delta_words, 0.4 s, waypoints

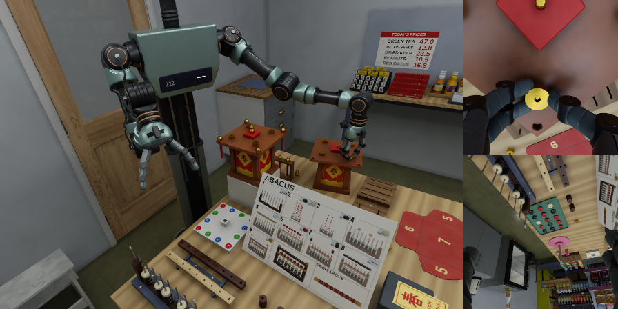R -205 397 577, 28 83 -49, 87 0 50, 126, tips 0 -75 146, 12 74 147, -12 74 147. L 460 602 922, 0 100 0, 94 0 34, 13, tips 0 14 144, 12 -15 146, -12 -16 146. Base. Camera 795, -4 52 86, 100 8 0

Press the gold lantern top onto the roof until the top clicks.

R right 0i500500500m500500500 L left 1 up 1 ccw 2 open 8t500504500i500495500m500496500 B500500500
